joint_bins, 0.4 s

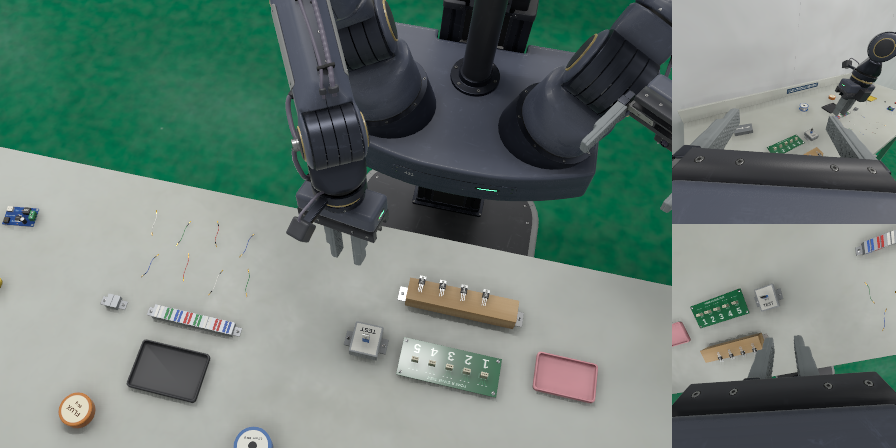R joints -19 15 0 105 -19 56 40, 435 -124 163, 17 11 -98, -21 -97 -14, 24. L joints -19 -46 -23 139 41 28 97, 324 204 319, 82 -55 -16, -56 -83 -4, 110. Torso joints 492. Camera 876 -5 1102, -45 -14 -88, -24 97 -3

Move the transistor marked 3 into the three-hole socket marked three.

103 146 126 149 78 97 155 57 128 128 128 128 128 128 128 255 128
